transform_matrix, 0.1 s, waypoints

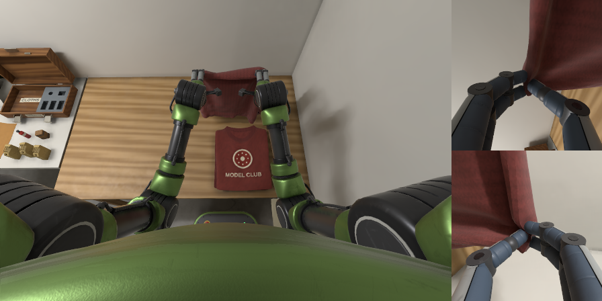R 644 -136 402, 95 0 -31, 31 0 95, 0, tips 0 -7 145, 12 6 146, -12 7 147. L 647 92 403, 95 0 -31, -31 1 -95, 0, tips 0 9 145, 12 -7 147, -12 -6 147. Base. Head 0 68. Camera 91 -8 1021, 37 0 -93, 0 -100 0
right matrix: 0.006 0.308 0.951 0.644 1.000 -0.005 -0.005 -0.136 0.003 0.951 -0.308 0.402; gripper: 0.000; thumb: 0.000 -0.007 0.145; index: 0.012 0.006 0.146; middle: -0.012 0.007 0.147
left matrix: -0.006 -0.309 0.951 0.647 -1.000 0.010 -0.003 0.092 -0.008 -0.951 -0.309 0.403; gripper: 0.000; thumb: 0.000 0.009 0.145; index: 0.012 -0.007 0.147; middle: -0.012 -0.006 0.147
base: 0.000 0.000 0.000
head: -0.002 1.185

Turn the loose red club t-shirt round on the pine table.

right matrix: 0.014 0.310 0.951 0.644 1.000 -0.005 -0.013 -0.132 0.001 0.951 -0.310 0.403; thumb: 0.000 0.022 0.127; index: 0.012 -0.015 0.134; middle: -0.012 -0.017 0.134
left matrix: -0.015 -0.305 0.952 0.647 -1.000 0.004 -0.014 0.096 0.001 -0.952 -0.305 0.403; thumb: 0.000 -0.020 0.127; index: 0.012 0.016 0.134; middle: -0.012 0.018 0.134
base: 0.000 0.001 0.000
